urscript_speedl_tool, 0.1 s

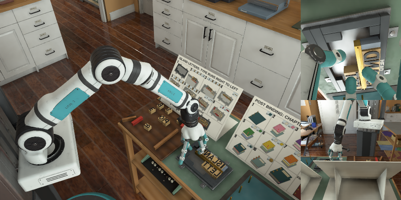R 164 983 710, 17 97 -19, 90 -23 -37, 36, tips 0 -26 147, 109 -35 133, 15 21 147, -15 21 147, -111 -36 131. Base. Camera 1057, -3 68 73, 100 5 0

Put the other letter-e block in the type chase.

speedl(in_tool([0.206, -0.194, -0.076, 0.20, 0.15, -1.84]), a=5)
rq_move(197)
set_thumb([0.000, 0.000, 0.000])
set_index([0.000, 0.000, 0.000])
set_middle([0.000, 0.000, 0.000])
set_ring([0.000, 0.000, 0.000])
set_little([0.000, 0.000, 0.000])
set_base([0.000, 0.000, 0.00])
